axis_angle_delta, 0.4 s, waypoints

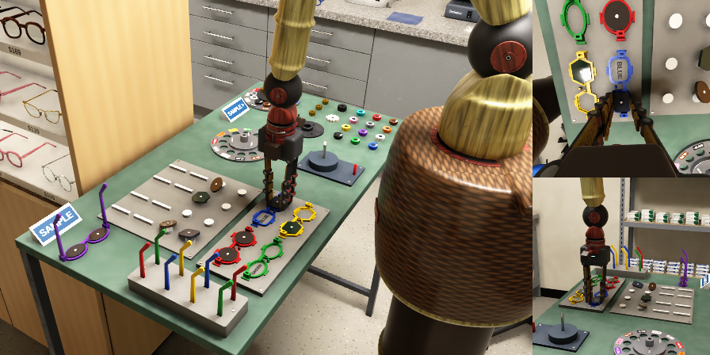R 419 -94 25, -1 -1 -100, 91 -42 0, 33. Base. Camera 378 920 754, 6 -83 -55, -100 -9 3

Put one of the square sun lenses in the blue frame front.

position: 0.1 0.0 -0.1; rotation: 0.47 0.82 0.32 0.2; gripper: 4.8
base: 0.0 0.0 0.0
